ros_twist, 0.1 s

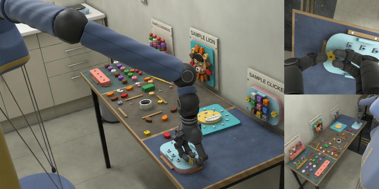R 264 -1111 836, 0 1 -100, 18 98 1, 12, tips 0 -21 159, 15 14 160, -15 12 160. Base. Camera -620 -1880 1735, 59 67 -45, 71 -70 -11

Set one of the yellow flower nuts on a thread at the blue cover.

twist: {linear: {x: 0.004, y: -0.002, z: -0.001}, angular: {x: -0.04, y: 0.01, z: -1.81}}
gripper: {position: 0.000}
thumb: {thumb_x: 0.000, thumb_y: 0.000, thumb_z: 0.000}
index: {index_x: 0.000, index_y: 0.000, index_z: 0.000}
middle: {middle_x: 0.000, middle_y: 0.000, middle_z: 0.000}
cmd_vel: {linear: {x: 0.000, y: 0.000}, angular: {z: 0.00}}
